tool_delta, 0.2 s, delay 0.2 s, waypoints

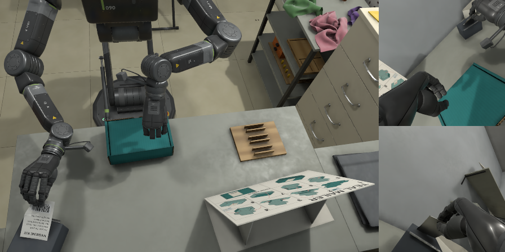R -347 868 243, -7 44 -90, -4 -90 -44, 0, tips 15 44 123, 21 54 125, 4 57 125, -13 50 121, -27 53 109. L -54 854 492, 0 100 7, 1 -7 100, 10, tips 15 -34 125, 21 -60 125, 4 -59 125, -12 -60 122, -27 -62 109. Base. Camera 1800, 8 86 51, 100 -9 0

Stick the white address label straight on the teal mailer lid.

R524462415495508498500t500509497i499492497m500496499r500499500l500500500 L500500500500500500499t500500500i500500500m500500500r500500500l500500500 B500501500
